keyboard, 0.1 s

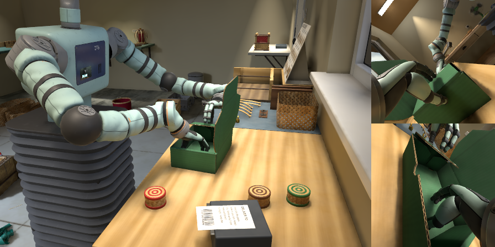R 18 465 909, 1 100 1, 91 -1 41, 51, tips 13 8 104, 18 71 105, 4 71 105. L 77 394 1048, -22 75 -63, 25 66 70, 50, tips 13 -5 105, 18 -68 106, 3 -68 105. Base. Camera 1279, -1 35 94, 100 2 0

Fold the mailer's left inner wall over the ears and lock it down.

R> x2 L> f2 i1 x5
